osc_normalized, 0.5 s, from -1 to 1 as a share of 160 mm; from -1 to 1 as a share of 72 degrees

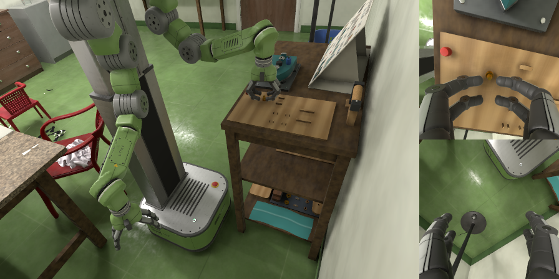R 175 -429 689, 0 0 -100, 60 80 0, 126, tips 18 -74 147, 18 74 147, -18 74 147, -18 -74 147. L 422 176 889, 0 1 -100, 98 18 0, 19, tips 19 18 130, 18 -17 130, -18 -17 130, -18 18 130. Base. Camera 692 -651 1483, -42 61 -67, 88 45 -14

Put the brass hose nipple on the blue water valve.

[0.000, 0.000, 0.000, 0.000, 0.000, 0.000, -1.00, 0.000, 0.000, 0.000, 0.000, 0.000, 0.000, 0.000, 0.000, 0.000, 0.000, 0.000, 0.000, -0.002, 0.001, -0.118, 0.000, 0.000, 0.000, 0.70, 0.000, 0.000, 0.000, 0.000, 0.000, 0.000, 0.000, 0.000, 0.000, 0.000, 0.000, 0.000, 0.000, 0.000, 0.000]
